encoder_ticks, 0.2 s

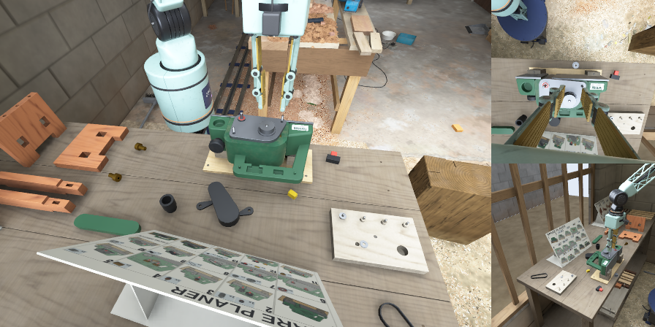R joints 46 22 106 -2 50 51, 507 -511 227, 1 -5 -100, 99 -11 2, 43. Torso joints 18. Camera 535 -1018 582, -13 62 -77, 99 16 -4
2575,2294,3249,2027,2619,2628,43,18

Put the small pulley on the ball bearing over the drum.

2533,2283,3320,1987,2532,2638,43,17
